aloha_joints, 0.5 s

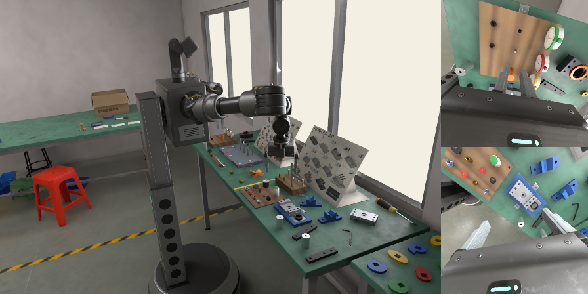R joints 123 66 -134 131 -72 1 -86, 367 -426 218, 0 0 -100, 82 -57 0, 110. L joints 96 70 -119 87 -67 4 17, 443 581 125, 0 -1 -100, 100 1 0, 24. Torso joints 813. Base. Camera -257 -1482 810, 30 88 -36, 94 -34 -7
[1.677, 1.215, -2.079, 1.510, -1.165, 0.068, 0.304, 0.22, 2.151, 1.159, -2.339, 2.279, -1.257, 0.023, -1.496, 1.00, 0.813, 0.000, 0.000, 0.000]

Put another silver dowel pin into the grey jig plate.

[1.552, 1.193, -2.092, 1.388, -1.038, 0.089, 0.227, 0.22, 2.151, 1.159, -2.339, 2.280, -1.257, 0.023, -1.494, 1.00, 0.813, 0.000, 0.000, 0.000]
